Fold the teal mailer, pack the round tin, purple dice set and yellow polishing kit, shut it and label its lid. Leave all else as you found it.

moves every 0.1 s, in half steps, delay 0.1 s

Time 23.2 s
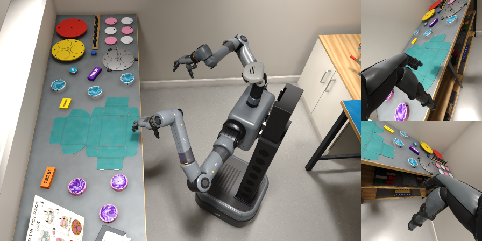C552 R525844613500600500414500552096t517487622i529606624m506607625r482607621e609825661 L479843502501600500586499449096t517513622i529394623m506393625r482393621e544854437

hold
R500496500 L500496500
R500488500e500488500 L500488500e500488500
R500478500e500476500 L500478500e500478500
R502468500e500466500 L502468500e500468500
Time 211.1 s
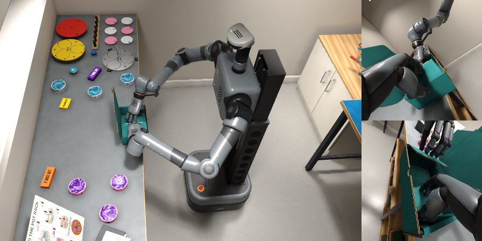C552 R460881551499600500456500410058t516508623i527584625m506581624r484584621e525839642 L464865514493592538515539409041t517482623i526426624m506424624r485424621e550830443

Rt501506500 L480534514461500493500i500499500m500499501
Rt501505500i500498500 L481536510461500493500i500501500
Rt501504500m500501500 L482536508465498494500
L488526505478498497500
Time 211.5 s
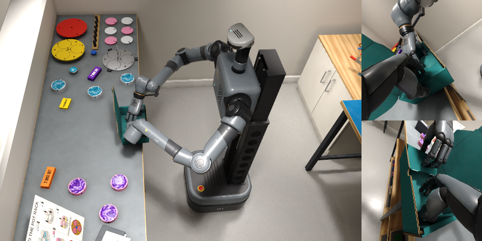C552 R460881551499600500456500410058t516508623i527584625m506581624r484584621e525839642 L462872516498599510516510402043t517483624i526423625m506424624r485424621e541826447

Ri500498500m500502500
Rt501503500
Lt500498500
L494506499t500495500i500503500m500502500r500503500
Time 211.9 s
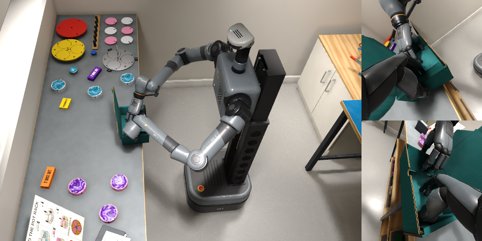C552 R460881551499600500456500410059t516508623i527584624m506582624r484584621e525839642 L461874516499600500517500401044t517484624i526424625m506423625r485424621e539825449

L495510497498500500500t500492499i500505499r501506500
L495514495m500503499
Rm500501501 L496516493499500498500t500493499i500505499m500503499r500504500
L496516493499500498500t500493499i500505499
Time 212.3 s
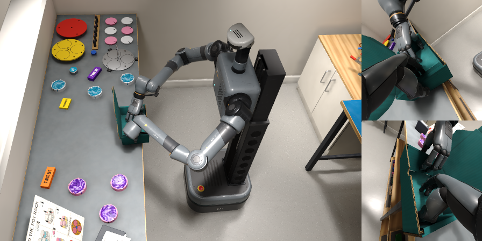C552 R460881551499600500456500410059t516508623i527584624m506582624r484584621e525839642 L461875516499600499517499401039t517481623i526426624m506425625r485428621e539825449

L496516493498500500500t501493499i500505499m500502500r500502499
L496516493498500500500t501493499i500505499m500502500r500502499
R501532506500500498500 L496514493t501493499i500505500m500503500
L496512493499500498500t500493499i500505500m500503500r500501500
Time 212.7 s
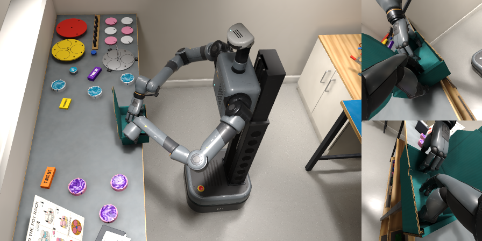C552 R460881551499600500456500410059t516508623i527584624m506582624r484584621e525839642 L461878514500600497516497401031t517476623i526430624m506427624r485431620e539825449

Ri500499500 L496510491t500492499i500506500m500503500
L496510493t500492499i500507499m500504500
L496510491498500500500t501491498i499509498m500504499r500501500
L496512489t501490498i499511498m500505499r500502500
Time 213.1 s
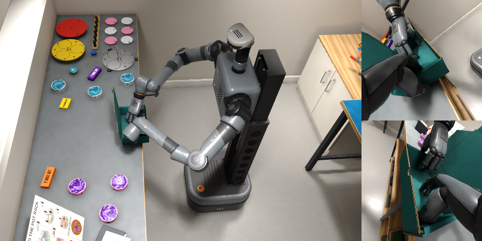C552 R460881551499600500456499410059t516508623i527584624m506583624r484584621e525840642 L461879513500600496516496401023t517471622i525432624m506431624r485432620e539825449

L495514488t501489497i499512497m500506498
L495514486t501489497r500502500
L495514485502500500500t500488497i499512497r500503499
L496512483504500501500t501487497i499513497
